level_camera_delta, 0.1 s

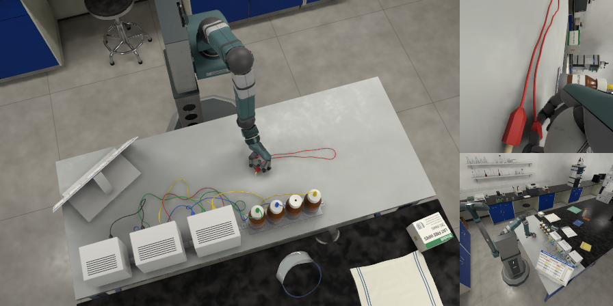R 64 1939 781, -29 72 -63, 91 0 -42, 3, tips 17 33 106, 18 59 107, 7 44 66. Base. Camera 1943, -3 91 41, 100 3 0

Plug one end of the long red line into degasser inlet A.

R499481500500499501497t502517490i503486491m500500497 B500500500
